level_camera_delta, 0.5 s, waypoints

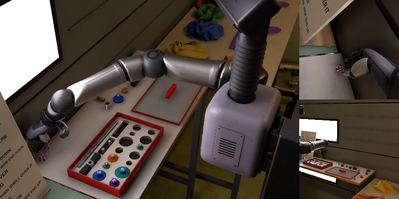R -344 868 855, 0 100 0, -99 0 -15, 20, tips 13 23 105, 20 55 106, 6 56 105, -9 33 55. Base. Camera 914, 0 61 79, 100 0 0

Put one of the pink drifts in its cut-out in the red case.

R501522501500500500499t500500500i500500500m500500500r500500500 B500500500
